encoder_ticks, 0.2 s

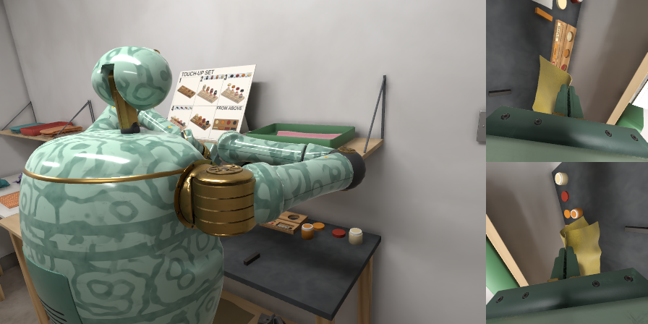R joints 90 21 -82 126 93 -135 56, 463 -45 268, 71 -1 -70, -70 2 -71, 2. L joints 123 37 -117 137 78 -91 45, 462 137 266, 72 -1 -69, 69 -1 72, 2. Torso joints 364. Base. Camera -304 -580 613, 74 61 -28, 61 -79 -9
3069,2287,1111,3479,3106,514,2683,2,3451,2466,714,3605,2933,1007,2559,2,364,0,0,2048

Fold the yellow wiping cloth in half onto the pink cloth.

3098,2332,1123,3523,3097,503,2677,0,3485,2410,736,3598,2963,960,2621,0,364,0,0,2048
